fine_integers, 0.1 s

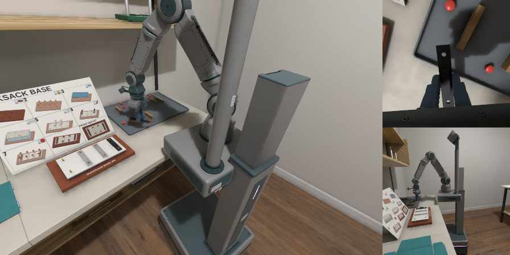R 415 227 80, 0 0 -100, 64 -77 0, 19. Base. Camera -375 513 593, 64 -53 -56, -59 -80 8
41476,22711,7997,29541,10595,-70,1870,0,0,0

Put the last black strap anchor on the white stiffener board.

39225,28864,8190,29987,9395,-5,0,-2,0,3
